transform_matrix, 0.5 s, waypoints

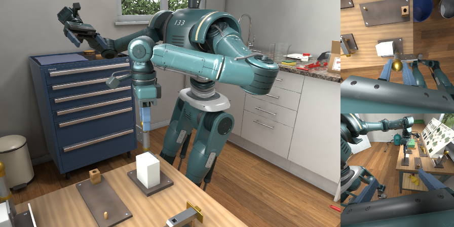R 446 -51 346, -27 84 -47, 91 38 16, 110. L 396 367 173, 0 0 -100, -19 -98 0, 27. Base. Camera 631 986 479, -42 -82 -38, -89 45 0
right matrix: -0.315 0.910 -0.268 0.446 0.383 0.380 0.842 -0.051 0.868 0.163 -0.468 0.346; gripper: 0.110
left matrix: 0.982 -0.186 -0.002 0.396 -0.186 -0.982 0.002 0.367 -0.002 -0.002 -1.000 0.173; gripper: 0.027
base: 0.000 0.000 0.000

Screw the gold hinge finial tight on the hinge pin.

right matrix: -0.315 0.911 -0.268 0.446 0.383 0.380 0.842 -0.051 0.868 0.163 -0.468 0.346
left matrix: 0.272 -0.962 -0.002 0.397 -0.962 -0.272 0.002 0.367 -0.003 0.001 -1.000 0.173; gripper: 0.021
base: -0.001 0.000 0.000
